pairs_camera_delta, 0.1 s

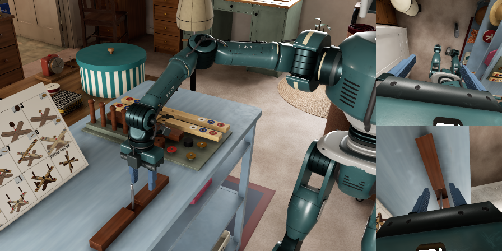R -126 157 1074, -3 86 51, 86 28 -42, 49. L 512 -28 751, -2 87 50, -82 -30 49, 110. Base. Camera 1604, 2 -87 -50

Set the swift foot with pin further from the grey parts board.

R: position x=+0 y=+0 z=+0 grip=+8 | L: position x=+0 y=+0 z=+0 | base forward=+0 left=+0 turn_left=+0.0
